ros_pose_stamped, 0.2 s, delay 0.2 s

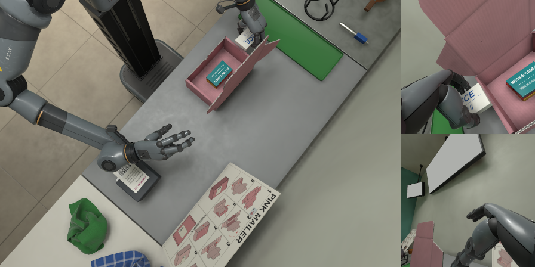R 508 -261 264, 24 91 -33, 68 8 73, 96, tips 17 -13 122, 29 102 125, 6 107 125, -13 40 67. L 452 203 115, 1 0 -100, -100 3 -1, 53, tips 17 -9 123, 26 -79 124, 6 -79 124, -13 -42 56. Base. Camera 626 -299 1011, -8 11 -99, 76 64 1
right_pose: {position: {x: 0.5082, y: -0.2607, z: 0.2639}, orientation: {x: -0.374, y: -0.726, z: -0.563, w: 0.124}}
right_gripper: {position: 0.0960}
right_thumb: {thumb_x: 0.0170, thumb_y: -0.0129, thumb_z: 0.1219}
right_index: {index_x: 0.0286, index_y: 0.1020, index_z: 0.1248}
right_middle: {middle_x: 0.0056, middle_y: 0.1075, middle_z: 0.1248}
right_ring: {ring_x: -0.0131, ring_y: 0.0404, ring_z: 0.0671}
left_pose: {position: {x: 0.4521, y: 0.2031, z: 0.1153}, orientation: {x: -0.698, y: 0.716, z: -0.001, w: 0.004}}
left_gripper: {position: 0.0529}
left_thumb: {thumb_x: 0.0166, thumb_y: -0.0094, thumb_z: 0.1234}
left_index: {index_x: 0.0264, index_y: -0.0786, index_z: 0.1244}
left_middle: {middle_x: 0.0056, middle_y: -0.0791, middle_z: 0.1244}
left_ring: {ring_x: -0.0135, ring_y: -0.0421, ring_z: 0.0563}
base: {forward: 0.0000, left: 0.0000, turn_left: 0.000}

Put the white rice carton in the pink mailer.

right_pose: {position: {x: 0.5078, y: -0.2610, z: 0.2640}, orientation: {x: -0.374, y: -0.726, z: -0.564, w: 0.124}}
right_thumb: {thumb_x: 0.0173, thumb_y: -0.0127, thumb_z: 0.1221}
right_index: {index_x: 0.0290, index_y: 0.1058, index_z: 0.1240}
right_middle: {middle_x: 0.0056, middle_y: 0.1066, middle_z: 0.1244}
right_ring: {ring_x: -0.0130, ring_y: 0.0398, ring_z: 0.0674}
left_pose: {position: {x: 0.4488, y: 0.1054, z: 0.1155}, orientation: {x: -0.697, y: 0.717, z: -0.001, w: 0.003}}
left_gripper: {position: 0.0383}
left_thumb: {thumb_x: 0.0166, thumb_y: -0.0224, thumb_z: 0.1234}
left_index: {index_x: 0.0265, index_y: -0.0730, index_z: 0.1235}
left_middle: {middle_x: 0.0056, middle_y: -0.0732, middle_z: 0.1233}
left_ring: {ring_x: -0.0135, ring_y: -0.0430, ring_z: 0.0563}
